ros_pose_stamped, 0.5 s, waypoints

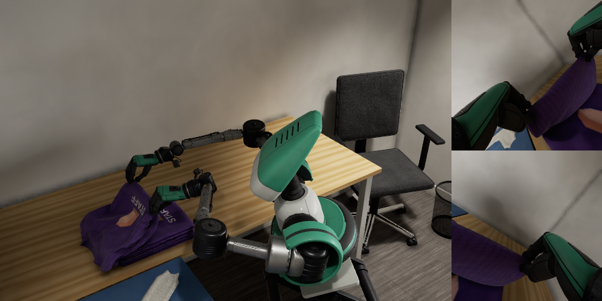R 672 -369 187, 56 19 -80, 76 26 59, 2, tips 15 35 125, 22 52 126, 4 52 128, -13 48 122, -28 49 109. L 565 -172 189, 59 5 -81, -80 -6 -59, 3, tips 17 -34 125, 22 -52 126, 2 -51 128, -12 -47 122, -28 -49 110. Base. Camera 344 1192 1209, -3 -86 -50, -100 6 -4
right_pose: {position: {x: 0.6718, y: -0.3685, z: 0.1870}, orientation: {x: 0.555, y: 0.771, z: 0.253, w: 0.184}}
right_gripper: {position: 0.0023}
right_thumb: {thumb_x: 0.0149, thumb_y: 0.0349, thumb_z: 0.1246}
right_index: {index_x: 0.0223, index_y: 0.0521, index_z: 0.1262}
right_middle: {middle_x: 0.0045, middle_y: 0.0523, middle_z: 0.1275}
right_ring: {ring_x: -0.0127, ring_y: 0.0476, ring_z: 0.1216}
right_little: {little_x: -0.0280, little_y: 0.0489, little_z: 0.1087}
left_pose: {position: {x: 0.5654, y: -0.1719, z: 0.1886}, orientation: {x: -0.699, y: 0.644, z: -0.209, w: 0.231}}
left_gripper: {position: 0.0031}
left_thumb: {thumb_x: 0.0167, thumb_y: -0.0337, thumb_z: 0.1248}
left_index: {index_x: 0.0215, index_y: -0.0523, index_z: 0.1263}
left_middle: {middle_x: 0.0018, middle_y: -0.0513, middle_z: 0.1275}
left_ring: {ring_x: -0.0124, ring_y: -0.0470, ring_z: 0.1219}
left_little: {little_x: -0.0278, little_y: -0.0491, little_z: 0.1096}
base: {forward: 0.0000, left: 0.0000, turn_left: 0.000}

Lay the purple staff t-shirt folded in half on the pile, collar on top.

right_pose: {position: {x: 0.5989, y: -0.4100, z: 0.1122}, orientation: {x: 0.562, y: 0.777, z: 0.231, w: 0.165}}
right_gripper: {position: 0.0000}
right_thumb: {thumb_x: 0.0200, thumb_y: 0.0746, thumb_z: 0.1045}
right_index: {index_x: 0.0187, index_y: 0.0268, index_z: 0.1145}
right_middle: {middle_x: 0.0055, middle_y: 0.0371, middle_z: 0.1186}
right_ring: {ring_x: -0.0124, ring_y: 0.0472, ring_z: 0.1220}
right_little: {little_x: -0.0279, little_y: 0.0489, little_z: 0.1087}
left_pose: {position: {x: 0.4906, y: -0.2151, z: 0.1149}, orientation: {x: -0.677, y: 0.679, z: -0.200, w: 0.202}}
left_gripper: {position: 0.0003}
left_thumb: {thumb_x: 0.0197, thumb_y: -0.0724, thumb_z: 0.1054}
left_index: {index_x: 0.0183, index_y: -0.0271, index_z: 0.1138}
left_middle: {middle_x: 0.0054, middle_y: -0.0365, middle_z: 0.1193}
left_ring: {ring_x: -0.0123, ring_y: -0.0467, ring_z: 0.1217}
left_little: {little_x: -0.0277, little_y: -0.0491, little_z: 0.1096}
base: {forward: -0.0002, left: -0.0001, turn_left: 0.000}
